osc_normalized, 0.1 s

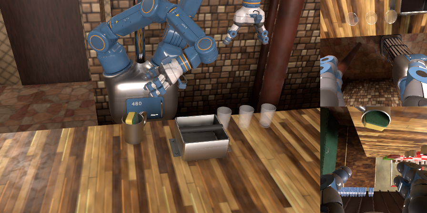R 491 -6 230, 4 -88 -47, 100 4 0, 76, tips 0 -50 116, 15 48 117, -15 48 117. L 382 365 332, 0 0 -100, 0 -100 0, 115, tips 0 72 116, 15 -71 117, -15 -71 117. Camera 1331 -90 640, -85 12 -51, 14 99 0

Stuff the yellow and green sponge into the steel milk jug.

done
